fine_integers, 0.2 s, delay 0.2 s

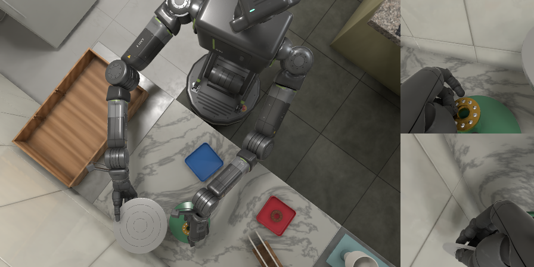R 820 -89 175, 86 45 24, 19 16 -97, 0, tips 16 37 124, 23 51 125, 3 53 125, -12 54 121, -27 52 109. L 767 152 91, 31 -28 -91, -80 -60 -9, 37, tips 15 -11 113, 15 -83 114, 6 -43 73, -10 -40 62, -21 -39 57. Base. Camera 478 73 1108, -7 -4 -100, -45 89 -1
81987,-8943,17541,-11608,7489,-8717,0,1575,3696,12445,2267,5077,12516,279,5282,12461,-1208,5381,12146,-2707,5175,10911,76689,15184,9094,26388,-13498,6242,3676,1496,-1125,11294,1476,-8271,11408,637,-4331,7269,-1009,-4041,6204,-2141,-3938,5742,0,0,0

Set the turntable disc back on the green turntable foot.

81690,-7294,17783,-11535,7570,-8527,0,2005,6894,10947,1932,3516,11766,536,3787,11563,-1145,5068,12012,-2697,4955,10835,76411,15374,11216,26336,-13455,6318,3672,1486,-1116,11291,1480,-8265,11414,636,-4365,7427,-1011,-4049,6482,-2141,-3938,5942,-7,-2,-1
